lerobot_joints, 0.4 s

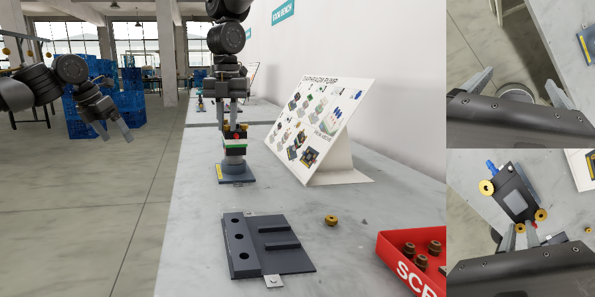R joints 81 15 -104 79 -72 -5 137, 551 -142 153, 0 0 -100, 29 -96 0, 20. L joints -6 2 -16 121 0 -90 16, 426 157 111, 40 -11 -91, -3 -99 11, 110. Torso joints 912. Base. Camera -7 -512 298, 79 54 -29, 56 -83 -2
{"right_j1.pos": 81.2, "right_j2.pos": 15.5, "right_j3.pos": -104.3, "right_j4.pos": 78.8, "right_j5.pos": -72.1, "right_j6.pos": -5.2, "right_j7.pos": 136.6, "right_grip.pos": 19, "left_j1.pos": -5.9, "left_j2.pos": 2.0, "left_j3.pos": -16.3, "left_j4.pos": 121.2, "left_j5.pos": 0.1, "left_j6.pos": -90.2, "left_j7.pos": 16.2, "left_grip.pos": 100, "t1.pos": 912.0, "forward.pos": 0.0, "left.pos": 0.0, "turn_left.pos": 0.0}

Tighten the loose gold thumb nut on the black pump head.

{"right_j1.pos": 79.4, "right_j2.pos": 15.8, "right_j3.pos": -101.1, "right_j4.pos": 78.1, "right_j5.pos": -74.1, "right_j6.pos": -7.2, "right_j7.pos": 154.9, "right_grip.pos": 32, "left_j1.pos": -6.0, "left_j2.pos": 2.1, "left_j3.pos": -16.4, "left_j4.pos": 121.1, "left_j5.pos": 0.1, "left_j6.pos": -90.0, "left_j7.pos": 16.2, "left_grip.pos": 100, "t1.pos": 912.8, "forward.pos": -0.2, "left.pos": 0.0, "turn_left.pos": 0.0}
